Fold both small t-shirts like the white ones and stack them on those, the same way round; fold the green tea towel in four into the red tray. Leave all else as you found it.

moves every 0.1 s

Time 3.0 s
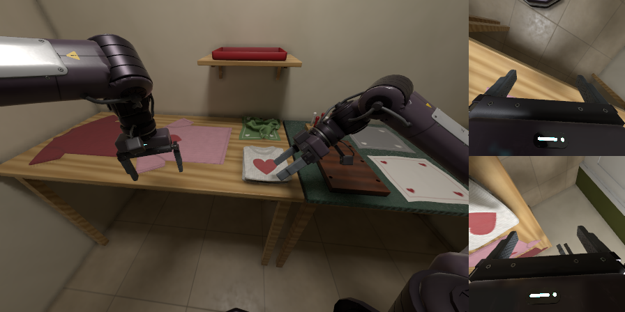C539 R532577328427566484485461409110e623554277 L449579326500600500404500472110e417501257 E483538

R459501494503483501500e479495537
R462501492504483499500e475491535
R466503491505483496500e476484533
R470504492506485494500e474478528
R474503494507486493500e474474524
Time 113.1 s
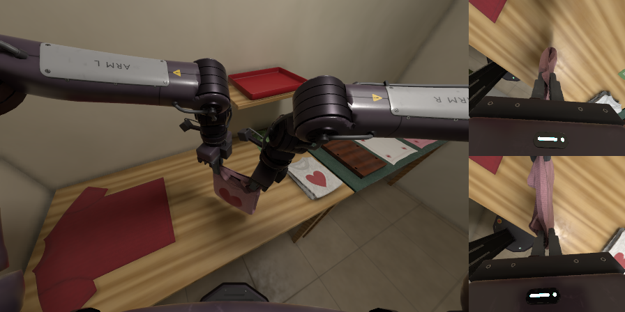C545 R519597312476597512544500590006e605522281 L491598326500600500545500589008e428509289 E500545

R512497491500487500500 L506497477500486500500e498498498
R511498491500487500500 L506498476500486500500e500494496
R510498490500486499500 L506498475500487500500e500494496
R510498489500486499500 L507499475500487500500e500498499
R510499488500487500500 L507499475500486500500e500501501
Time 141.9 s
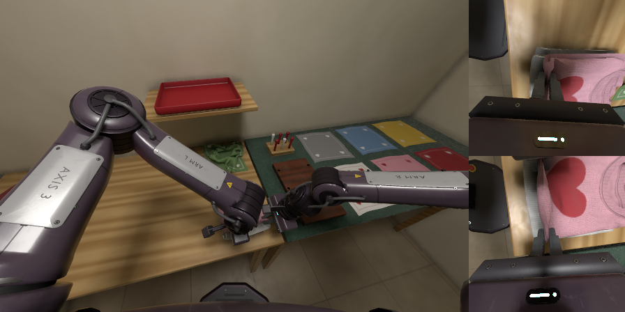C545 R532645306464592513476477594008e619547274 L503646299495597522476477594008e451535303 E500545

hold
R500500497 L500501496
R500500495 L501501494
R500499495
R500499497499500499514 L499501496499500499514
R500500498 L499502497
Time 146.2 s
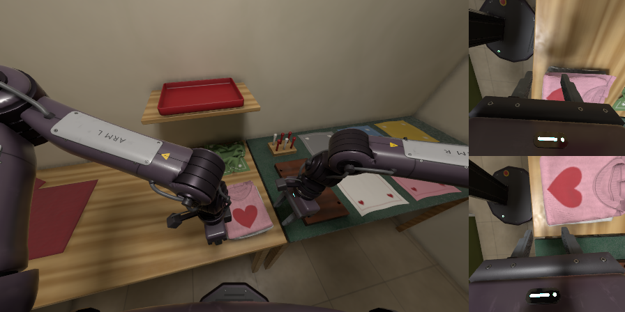C545 R540623302470595492475500597052e620537268 L489624289500600500476500597052e421525296 E500545

B501535505
B501541506
B501547507
B501553508
B501558509
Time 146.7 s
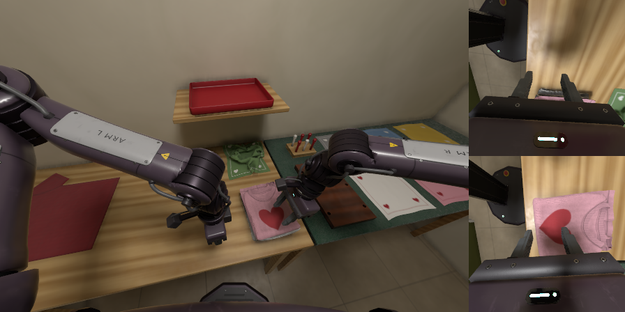C545 R540623302470595492475500597052e621537268 L489624289500600500476500597052e421525296 E500545

B501562509
B500565510
B500567510
B501568511
B501568511
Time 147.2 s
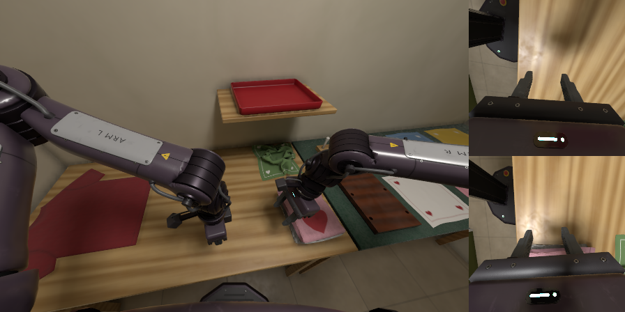C545 R541623302470595493475500597052e622537268 L490624289500600500476500597052e423525296 E500545

B501568510
B501567510
B501564510
B501561510
B501557509
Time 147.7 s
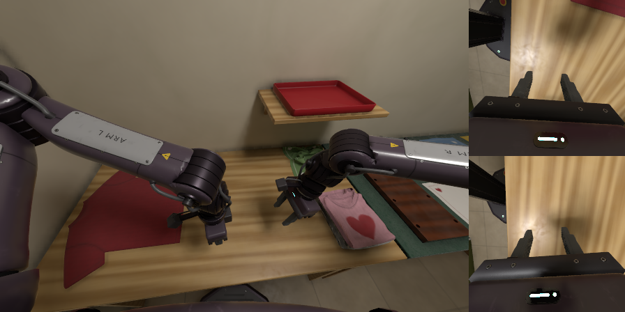C545 R541623302470595492475500597052e622537268 L490624289500600500476500597052e423525296 E500545

B501552508
B501546507
B501540506
B500533505
B500526504
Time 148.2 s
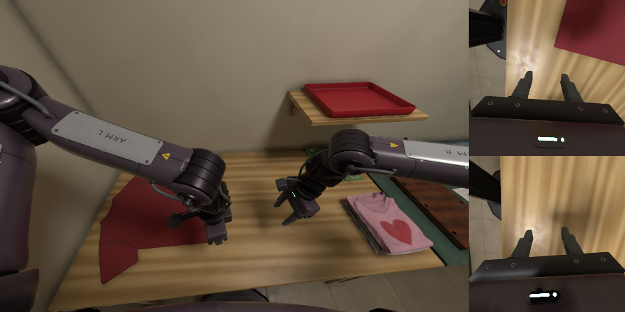C545 R541623302470595492475500597052e623537268 L490624289501600500476500597052e424525296 E500545

B500518502
B500510501
hold
hold
hold
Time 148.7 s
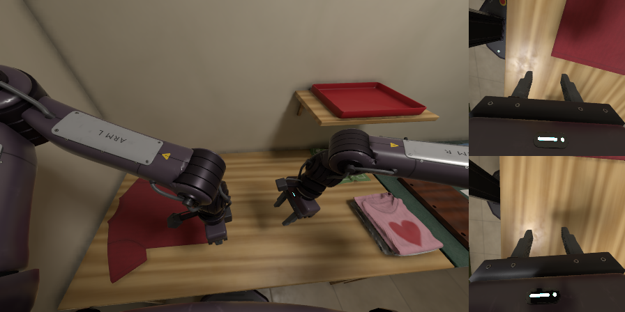C545 R541623302470595492475500597052e622537268 L490624289500600500476500597052e423525296 E500545

hold
hold
hold
hold
hold
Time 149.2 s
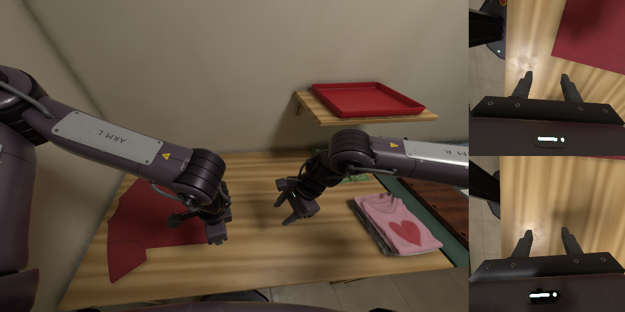C545 R541623302470595492475500597052e622537268 L490624289500600500476500597052e423525296 E500545

hold
R496500499500503499500 L497500503500503500500
R493500499501507498500 L494500508500507500500
R489501499501512497500 L491500513500511500500
R486501499501515497497 L489501516500514500497
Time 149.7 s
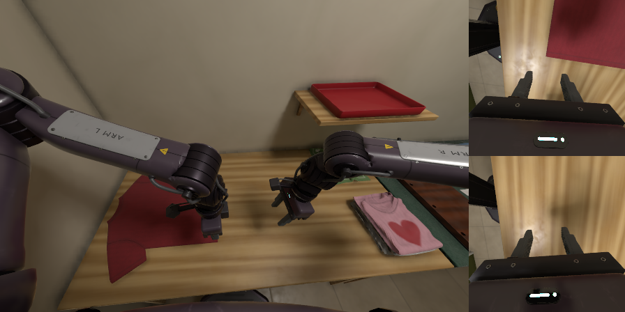C545 R538624302473596497489500599052e620537270 L487624294500600500488500599052e420525295 E500545

R484502499501516497500 L489501517500516500500
R484502500501516496500 L490502518501516500500
R485503499501516496500 L490502518501516500500
R485503499501516496500 L490503518500515500500
R484503499501516496500 L492503518500515500500e498498498
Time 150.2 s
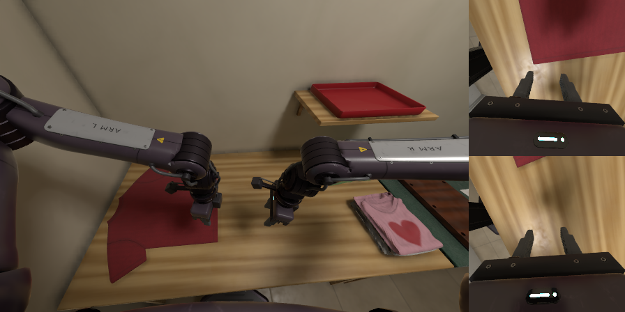C545 R530625302480598506519498598049e612535280 L482626304500600500518500598049e416525293 E500545

R484503499502515497497e476494521 L492503518500516500500e499497498
R484504499502515497500 L492503519501516500497
R484504499501516496500 L493503519501516500500
R484504499501517496500 L494504519500515500500
R484504499501516496500 L495504519500515500500
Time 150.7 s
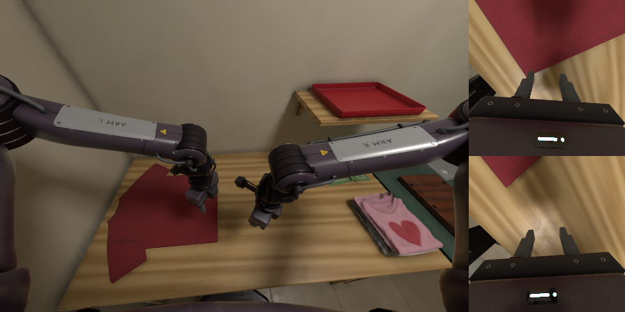C545 R521628302490599513547493588046e597533291 L479628315500600500547500588046e416525293 E500545

R484505499501516497500 L496504519501516500500
R483505499501516497497 L497504519501516500500
R483505499500516497500 L498504519500516500500
R483505499499516498500 L498504519500516500497e510499504
R482504499498516500500e473497507 L498504520500516500500e512499504
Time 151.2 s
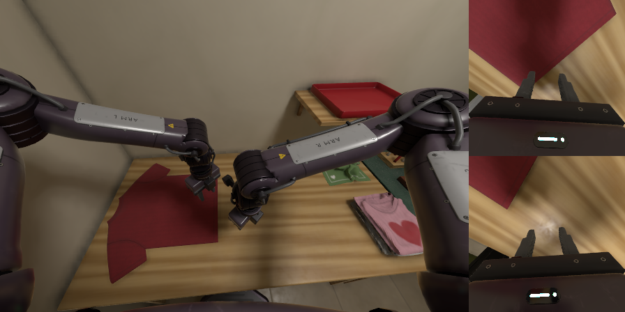C545 R511631302500599514571491569043e580534299 L477631326500600500572500570043e420525295 E500545

R480505499497516501500e474494505 L499504521501516500500
R480505500497516501500e476499505 L499505521501516500500e509507506
R479506501497516501500 L499506521500515500500e506512507
R478506502497516501500 L500507521500516500500e509511507
R478507502497516501497 L500507521501516500500e511511507
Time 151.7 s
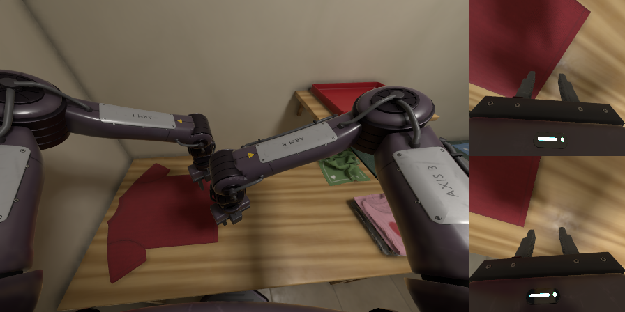C545 R501634303501600508588495547043e567535302 L477634337500600500588500548043e425528297 E500545

R479508502497516502497 L500508520501516500500e512511507
R479508503498515502500 L500508520500516500497e512512507
R480510503498515501500 L500510520500516500500e512516508
R480512503497516501500 L501511520501516500500e512518508
R481513504497515501500 L500513519501514500500e514517507
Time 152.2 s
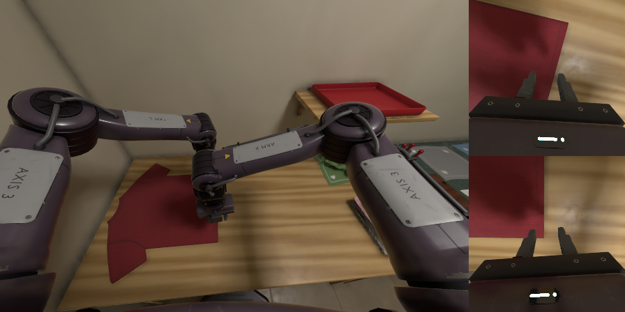C545 R488641305501600502599499516040e556542303 L477641350500600500599500516040e431535301 E500545

R483515504498512501500 L500516517500512500500e517519507
R486519504499506501500 L501520514500507500500e513522506
R488522504500502501500 L501522512e513522505
R491520503 L501519509e514521504
R495515502 L501514505e509518503
